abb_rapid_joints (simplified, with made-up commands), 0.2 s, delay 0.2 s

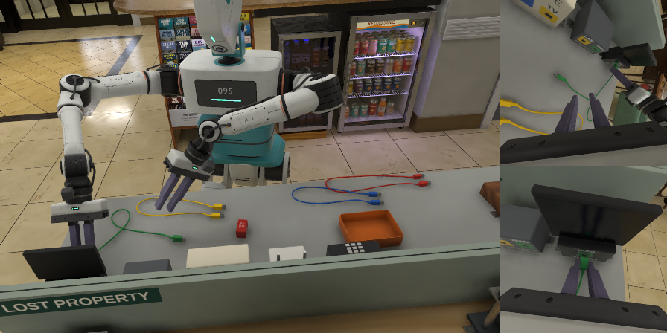R joints 106 43 -123 81 -89 38 25, 675 -267 42, 55 15 -82, 27 -96 0, 19. L joints 111 16 -110 103 83 -39 -42, 494 -105 109, 35 -52 -78, 56 -55 62, 28. Torso joints 269. Base. Camera 1158 304 762, -79 -18 -59, -19 98 -5
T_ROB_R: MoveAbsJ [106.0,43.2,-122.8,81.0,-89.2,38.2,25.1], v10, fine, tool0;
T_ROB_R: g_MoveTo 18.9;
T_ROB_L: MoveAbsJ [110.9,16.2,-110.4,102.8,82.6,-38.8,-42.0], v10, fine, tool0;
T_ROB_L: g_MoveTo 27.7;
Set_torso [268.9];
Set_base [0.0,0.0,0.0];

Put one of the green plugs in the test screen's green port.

T_ROB_R: MoveAbsJ [103.4,39.8,-120.9,74.6,-86.2,38.4,21.3], v150, fine, tool0;
T_ROB_R: g_MoveTo 0.0;
T_ROB_L: MoveAbsJ [110.6,16.2,-110.4,102.2,83.1,-38.6,-42.8], v20, fine, tool0;
Set_base [-0.3,-0.1,0.0];
